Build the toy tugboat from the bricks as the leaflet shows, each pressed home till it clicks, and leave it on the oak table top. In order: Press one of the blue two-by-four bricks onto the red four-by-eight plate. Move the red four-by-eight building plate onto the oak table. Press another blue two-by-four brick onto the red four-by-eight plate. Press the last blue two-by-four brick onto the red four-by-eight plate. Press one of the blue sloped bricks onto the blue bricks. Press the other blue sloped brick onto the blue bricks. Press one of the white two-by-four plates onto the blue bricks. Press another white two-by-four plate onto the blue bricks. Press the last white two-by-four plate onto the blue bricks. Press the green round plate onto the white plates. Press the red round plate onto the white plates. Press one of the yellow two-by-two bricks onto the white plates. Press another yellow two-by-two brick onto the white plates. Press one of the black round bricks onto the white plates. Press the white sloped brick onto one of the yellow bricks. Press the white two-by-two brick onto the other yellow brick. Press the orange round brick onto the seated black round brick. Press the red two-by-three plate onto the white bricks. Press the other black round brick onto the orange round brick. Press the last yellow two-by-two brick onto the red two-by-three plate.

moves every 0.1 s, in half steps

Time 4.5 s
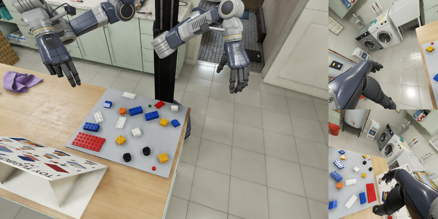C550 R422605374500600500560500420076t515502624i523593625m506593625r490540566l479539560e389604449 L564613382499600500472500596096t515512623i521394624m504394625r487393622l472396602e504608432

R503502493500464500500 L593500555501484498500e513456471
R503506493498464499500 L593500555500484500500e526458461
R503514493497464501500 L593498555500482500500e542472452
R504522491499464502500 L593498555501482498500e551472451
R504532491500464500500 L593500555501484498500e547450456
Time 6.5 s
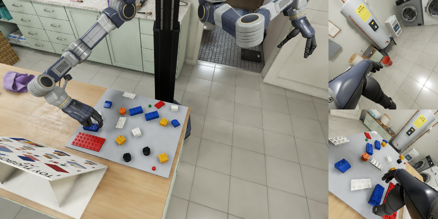C550 R423665368500600500598500481077t515501624i523593625m506593625r490540566l479539560e401625444 L652613436500600499424500565096t515512623i521394624m504394625r487393622l472396602e579578408

L501500503
hold
hold
hold
L500498504
R500496504
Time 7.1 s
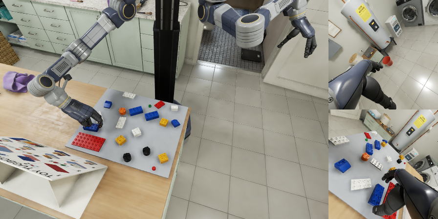C550 R423665368500600500598500481077t515501624i523593625m506593625r490540566l479539560e401625444 L652613436500600500424500565096t515512623i521394624m504394625r487393622l472396602e579578408

L500498504
hold
hold
hold
R498500499
R497504497
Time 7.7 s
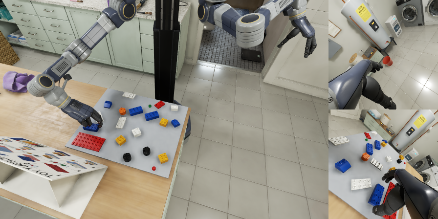C550 R423665367500600500598500481077t515501624i523593625m506593625r490540566l479539560e401625444 L652613436500600500424500565096t515512623i521394624m504394625r487393622l472396602e580578408

R499512497498498499500
R500520500
R501522503
R501520503
R499514502
